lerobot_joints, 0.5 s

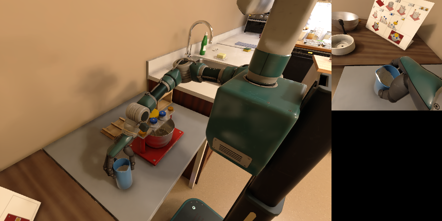R joints 82 5 -107 99 84 -31 31, 321 263 84, -40 13 -91, 31 95 0, 53, tips 14 13 124, 20 81 125, 3 82 126, -12 75 122, -28 76 109. Torso joints 677. Base. Camera -10 450 627, 51 -63 -58, -75 -66 7
{"j1.pos": 82.0, "j2.pos": 4.6, "j3.pos": -106.6, "j4.pos": 99.3, "j5.pos": 83.6, "j6.pos": -31.2, "j7.pos": 31.1, "grip.pos": 55, "thumb_x.pos": 13.8, "thumb_y.pos": 13.4, "thumb_z.pos": 124.3, "index_x.pos": 20.5, "index_y.pos": 81.0, "index_z.pos": 125.3, "middle_x.pos": 3.4, "middle_y.pos": 82.0, "middle_z.pos": 125.7, "ring_x.pos": -12.3, "ring_y.pos": 74.6, "ring_z.pos": 121.8, "little_x.pos": -27.7, "little_y.pos": 76.3, "little_z.pos": 109.2, "t1.pos": 677.5, "forward.pos": 0.0, "left.pos": 0.0, "turn_left.pos": 0.0}

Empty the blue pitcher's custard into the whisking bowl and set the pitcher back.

{"j1.pos": 82.0, "j2.pos": 4.3, "j3.pos": -107.7, "j4.pos": 98.9, "j5.pos": 83.6, "j6.pos": -30.0, "j7.pos": 30.9, "grip.pos": 40, "thumb_x.pos": 15.9, "thumb_y.pos": 50.3, "thumb_z.pos": 114.3, "index_x.pos": 20.4, "index_y.pos": 58.3, "index_z.pos": 120.7, "middle_x.pos": 4.1, "middle_y.pos": 68.2, "middle_z.pos": 122.6, "ring_x.pos": -11.6, "ring_y.pos": 72.0, "ring_z.pos": 121.5, "little_x.pos": -27.6, "little_y.pos": 76.2, "little_z.pos": 109.2, "t1.pos": 677.9, "forward.pos": 0.0, "left.pos": 0.0, "turn_left.pos": 0.0}
